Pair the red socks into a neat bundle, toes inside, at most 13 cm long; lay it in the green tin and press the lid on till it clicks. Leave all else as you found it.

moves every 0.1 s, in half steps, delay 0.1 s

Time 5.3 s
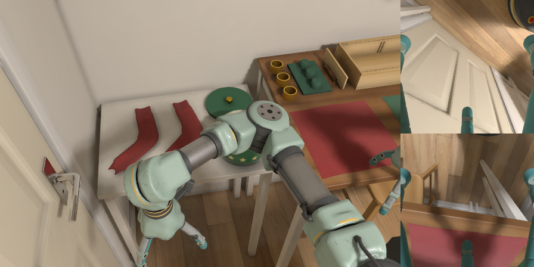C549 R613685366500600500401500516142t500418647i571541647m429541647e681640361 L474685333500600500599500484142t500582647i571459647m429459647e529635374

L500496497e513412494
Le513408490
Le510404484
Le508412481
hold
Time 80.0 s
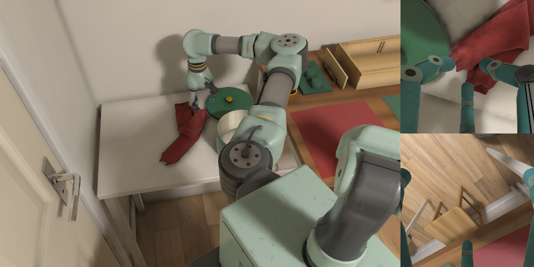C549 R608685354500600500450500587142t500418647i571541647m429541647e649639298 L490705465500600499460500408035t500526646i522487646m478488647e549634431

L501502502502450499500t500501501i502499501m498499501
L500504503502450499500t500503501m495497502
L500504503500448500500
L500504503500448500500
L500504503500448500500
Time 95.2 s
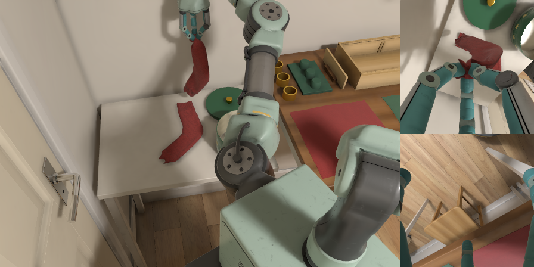C549 R608685354500600500450500587142t500418647i571541647m429541647e649639298 L489649482500600500593500463003t500508648i508494648m491495646e532612432

L495498504502478499500e488508504
L495498504500480500500
L495498504500482500500
L497498502500486500500
L498498501500490500500
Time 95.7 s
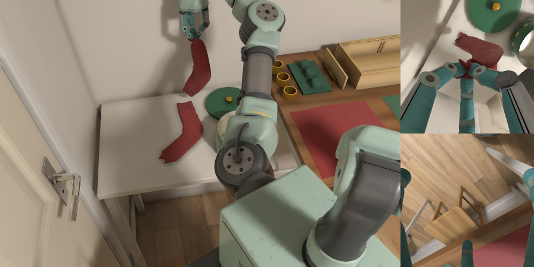C549 R608685354500600500450500587142t500418647i571541647m429541647e649639298 L488649483500600500597500476003t500508648i508495648m492495646e530613432

L499496498
hold
L498496497
hold
hold
hold
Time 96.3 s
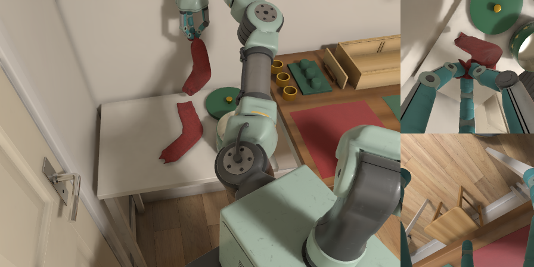C549 R608685354500600500450500587142t500418647i571541647m429541647e649639298 L488649484500600500598500478003t500508648i508495649m492495646e529613433

hold
L499498496
L499500496
L499506498
L499512498
L497516500
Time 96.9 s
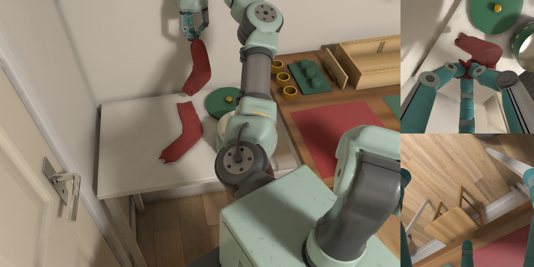C549 R608685354500600500450500587142t500418647i571541647m429541647e649639298 L488650484500600500597500478003t500508648i508495649m492495646e529614433

L497520500
L497520500
L496522498
L496520498500498500500
L496520495
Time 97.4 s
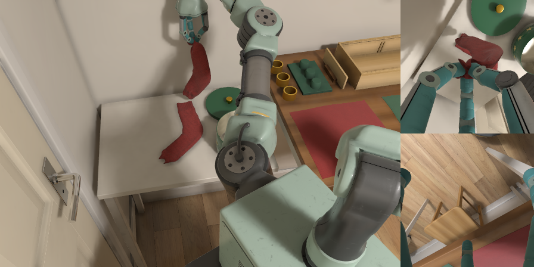C549 R608685354500600500450500587142t500418647i571541647m429541647e649639298 L487654484500600500598500478003t500508648i508495649m492495646e530618434

L497520492500496500500
L495520491
L497520490500496500500
L498516491
L498512491
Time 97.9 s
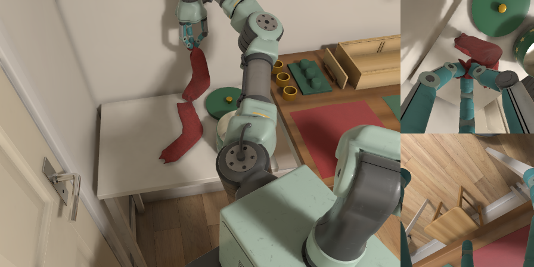C549 R608685354500600500450500587142t500418647i571541647m429541647e649639298 L487658484500600500598500480003t500508648i508495649m492494646e531621434

L498508494
hold
hold
L499498496
hold
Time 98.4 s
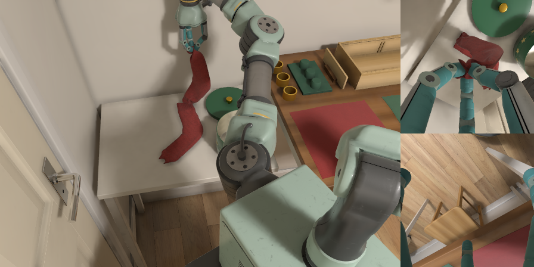C549 R608685354500600500450500587142t500418647i571541647m429541647e649639298 L486661483500600499598500481003t500508648i508495649m492494646e531623435

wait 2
L498498494
L497502490500498500500
L493506482
L491512476500496500500
L489516470502496499500
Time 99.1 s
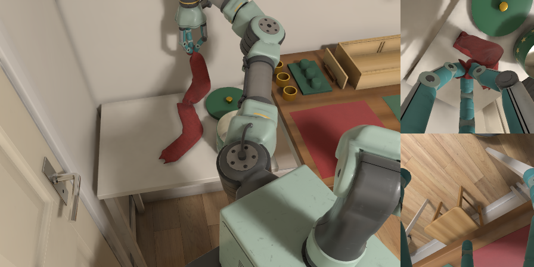C549 R608685354500600500450500587142t500418647i571541647m429541647e649639298 L486662482500600499598500481003t500508648i508495649m492494646e533624434

L487520467502494499500
L487522464
L486522463500496500500
L487524462498496501500
L486524460498496501500
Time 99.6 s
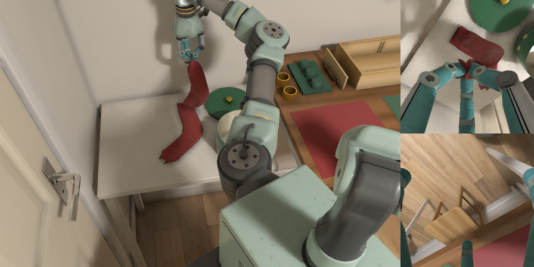C549 R608685354500600500450500587142t500418647i571541647m429541647e649639298 L483666476501600500599499484003t500508648i508495649m492494646e536627434

L483526457
L482526455500498500500
L484528454
L483528453e517518496
L483528453
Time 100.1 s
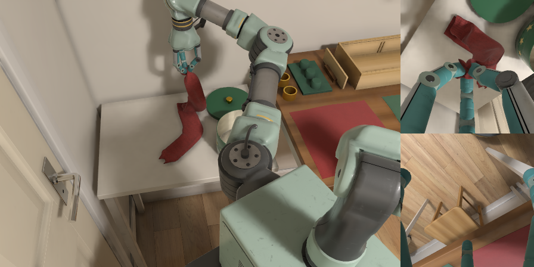C549 R608685354500600500450500587142t500418647i571541647m429541647e649639298 L481672468500600500599500486003t500508648i508495649m492494646e539631434

L483526453
L484526454
L485524458
L488518466
L492512473
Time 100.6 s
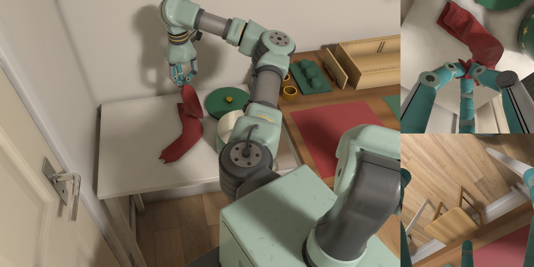C549 R608685354500600500450500587142t500418647i571541647m429541647e649639298 L478677461500600500599500486003t500508648i508495649m492494646e540633434

hold
L498502491
hold
hold
hold
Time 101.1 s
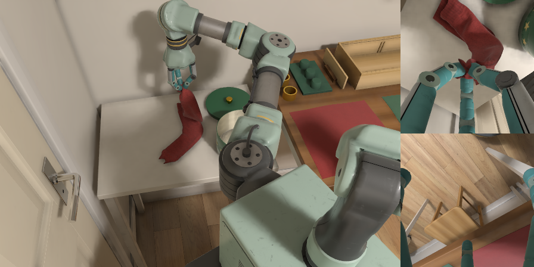C549 R608685354500600500450500587142t500418647i571541647m429541647e649639298 L477679458500600500599500486003t500508648i508495649m492494646e540635434

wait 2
L498498494
L496502488
L493512478500502500500
L491520469500504500500
L489526460500506500500
L487530454500508500500
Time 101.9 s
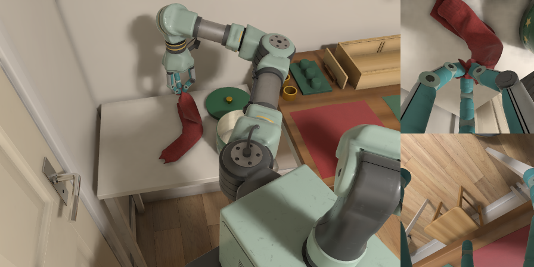C549 R608685354500600500450500587142t500418647i571541647m429541647e649639298 L476682455500600500599500484003t500508648i508495649m492494646e541636434

L486534450500508500500
L486534450500508500500
L486536450500508500500
L484536451500508500500
L484536451500508500500
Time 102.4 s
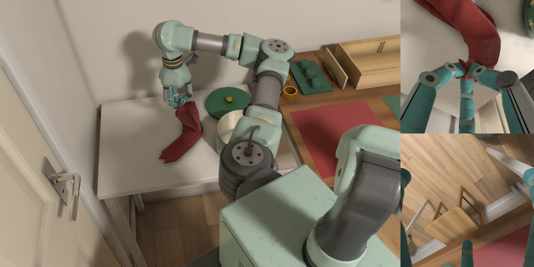C549 R608685354500600500450500587142t500418647i571541647m429541647e649639298 L473689446500600500598500479003t500509648i508495649m492495646e541640434

L484536451500508500500
L484538451500510500500
L485538453500510500500
L485538453500510500500
L485538453500510500500
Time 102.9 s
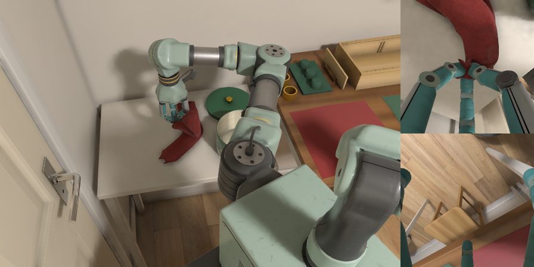C549 R608685354500600500450500587142t500418647i571541647m429541647e649639298 L471696438500600500596500474003t500509648i508495648m492495646e540643434

L485538453500508500500
L485538456500508500500
L485536458500508500500
L486536460500510500500
L486534463500510500500
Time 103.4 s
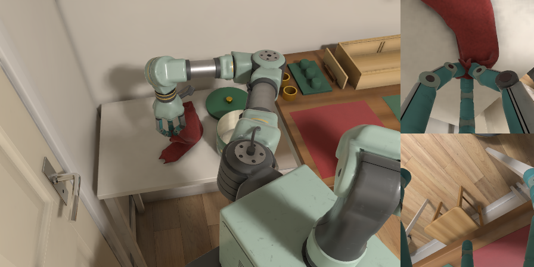C549 R608685354500600500450500587142t500418647i571541647m429541647e649639298 L468704430500600500595500467003t500509648i508494648m492495646e537648434

L487534464500510500500
L487534464500510500500e488518502
L487534467500510500500e487514503
L487532467500510500500e487514503
L489528470500508500500
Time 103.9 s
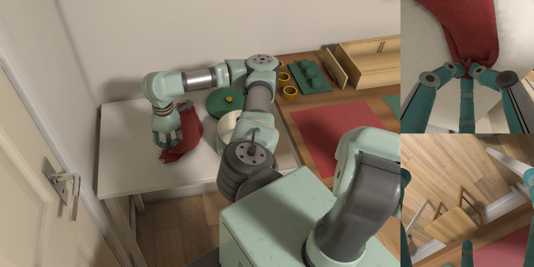C549 R608685354500600500450500587142t500418647i571541647m429541647e649640298 L465711423500600500592500461003t500508648i508494648m491495646e534651435

L491520476500506500500
L493514482
L496508488
L497504492500502500500
L499500496
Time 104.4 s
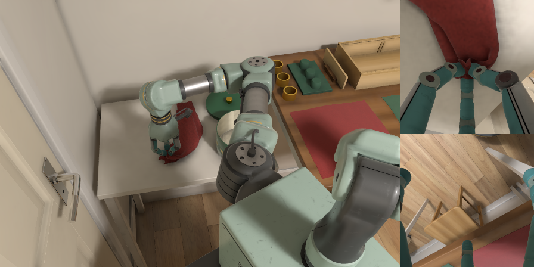C549 R608685354500600500450500587142t500418647i571541647m429541647e649640298 L464715420500600500591500459003t500508648i508494648m491495646e532653435

hold
hold
L501492502500498500500
L503484508500496500500
L508472519500492500500
L512458531500488500500
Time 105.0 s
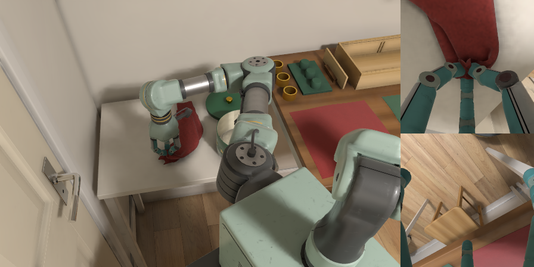C549 R608685354500600500450500587142t500418647i571541647m429541647e649640298 L465713421500600500592500460003t500508648i508494648m491495646e533652435

L517448540500484500500
L519440549501482502500
L521434555503482500500
L521430558502484499500
L521428562502486499500
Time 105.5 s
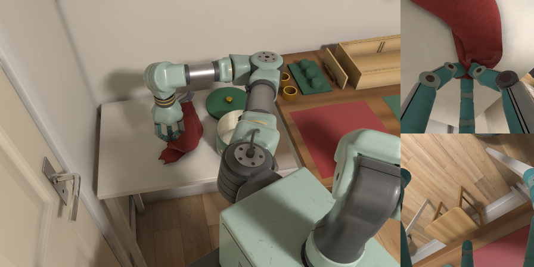C549 R608685354500600500450500587142t500418647i571541647m429541647e649640298 L468703431500600500595500470003t500509648i508494648m492495646e537647434

L521428562500488500500
L520428563500488500500
L521428562500488500500
L521428562500488500500
L521430562500488500500
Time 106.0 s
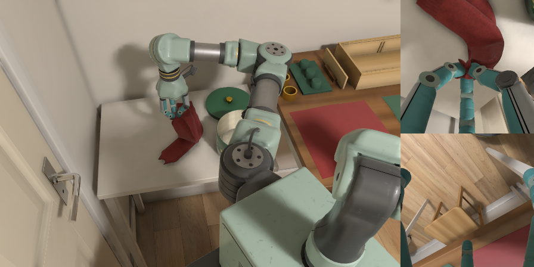C549 R608685354500600500450500587142t500418647i571541647m429541647e649640298 L472690443500600500597500478003t500509648i508495648m492495646e540640434

L521432562
L520432563502492499500
L521434562
L520434561
L520436561500498500500
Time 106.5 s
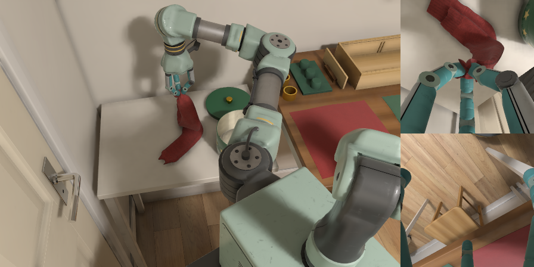C549 R608685354500600500450500587142t500418647i571541647m429541647e649640298 L477677456500600500598500482003t500509648i508495649m492495646e540633433

L519436559501498502500
L519438556e492464499
L518440552
L517444543
L514448537
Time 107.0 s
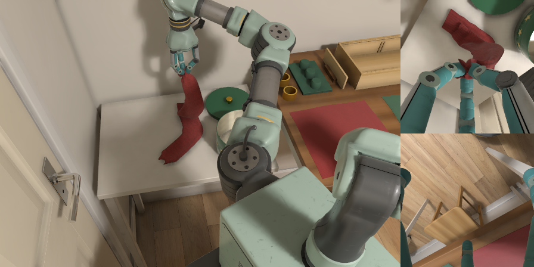C549 R608685354500600500450500587142t500418647i571541647m429541647e649639298 L480666467500600500599500483003t500509648i508495649m492495646e538626433

L511450530
L510452528502502499500
L509452524
L509454524502504499500
L509458521
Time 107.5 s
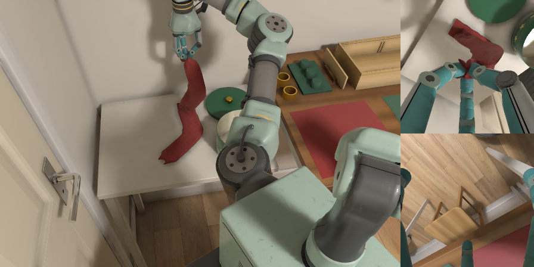C549 R608685354500600500450500587142t500418647i571541647m429541647e649640298 L482658472500600500598500483003t500509648i508495649m492495646e536621433

L508464519
L508474519
L507482518
L507488518
L505492516
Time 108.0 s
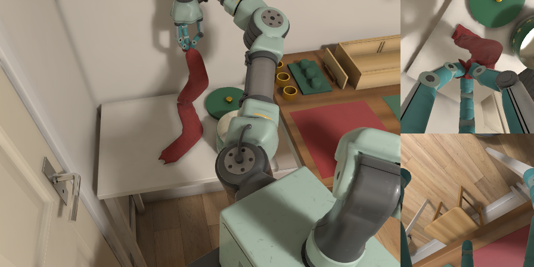C549 R608685354500600500450500587142t500418647i571541647m429541647e649640298 L484653477500600500598500481003t500509648i508495649m492495646e533617433

L505494516
L504496515
L506496513
L507498515
L507496515
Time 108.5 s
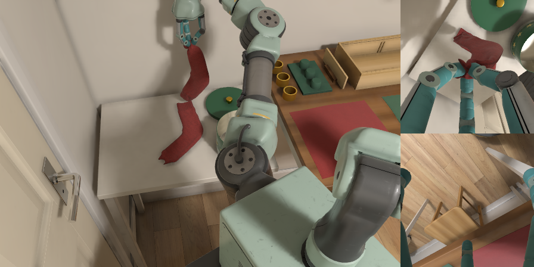C549 R608685354500600500450500587142t500418647i571541647m429541647e649640298 L485653480500600500598500481003t500509648i508495649m492495646e531617433

L507498515
L504496515
L504496512
L502496509
L502496506
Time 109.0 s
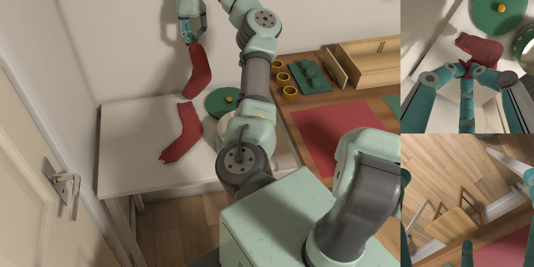C549 R608685354500600500450500587142t500418647i571541647m429541647e649640298 L486653484500600500598500481003t500509648i508495649m492495646e529618434

hold
hold
hold
hold
hold
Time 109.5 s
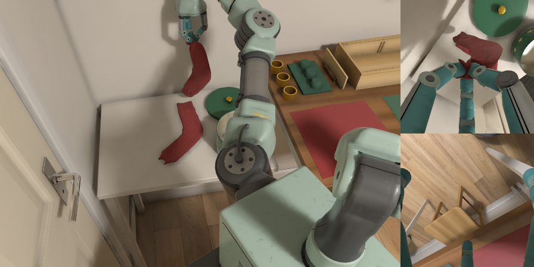C549 R608685354500600500450500587142t500418647i571541647m429541647e649640298 L486653485500600500598500481003t500509648i508495649m492495646e528618434

hold
hold
hold
hold
hold
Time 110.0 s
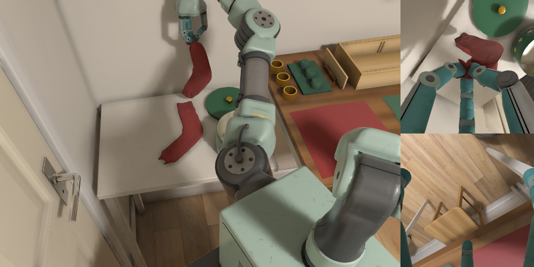C549 R608685354500600500450500587142t500418647i571541647m429541647e649640298 L486653485500600500598500481003t500509648i508495649m492495646e528618434

hold
hold
hold
hold
hold
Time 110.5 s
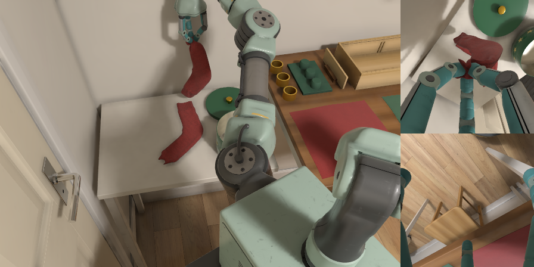C549 R608685354500600500450500587142t500418647i571541647m429541647e649640298 L486653485500600500598500481003t500509648i508495649m492495646e528618434

hold
hold
hold
L499498496
L499500496
